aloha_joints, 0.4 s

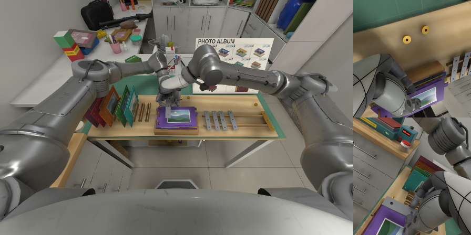R joints 65 45 -57 129 86 -58 4, 464 37 145, -11 12 -99, 1 99 12, 6, tips 17 35 123, 19 66 124, 7 48 68, -11 46 60. L joints 77 27 -94 46 -37 99 -131, 551 -1 92, -92 -39 0, -2 4 100, 4, tips 16 -36 134, 17 -66 135, 7 -47 80, -11 -43 71. Torso joints 621. Base. Head 0 55. Camera 129 0 540, 57 0 -82, 0 -100 0
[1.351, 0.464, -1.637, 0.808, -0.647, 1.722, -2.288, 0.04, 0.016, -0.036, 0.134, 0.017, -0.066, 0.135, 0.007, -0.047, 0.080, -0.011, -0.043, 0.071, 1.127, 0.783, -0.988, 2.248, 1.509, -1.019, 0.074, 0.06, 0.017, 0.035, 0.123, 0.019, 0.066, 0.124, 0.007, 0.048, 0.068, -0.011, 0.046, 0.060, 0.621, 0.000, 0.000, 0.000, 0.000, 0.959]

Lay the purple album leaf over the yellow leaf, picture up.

[1.351, 0.465, -1.637, 0.810, -0.647, 1.721, -2.287, 0.04, 0.016, -0.036, 0.134, 0.017, -0.066, 0.135, 0.007, -0.047, 0.080, -0.011, -0.043, 0.071, 1.138, 0.659, -1.050, 2.191, 1.382, -1.006, 0.139, 0.00, 0.017, 0.041, 0.121, 0.019, 0.061, 0.122, 0.007, 0.048, 0.068, -0.011, 0.046, 0.060, 0.621, 0.000, 0.000, 0.000, -0.001, 0.958]
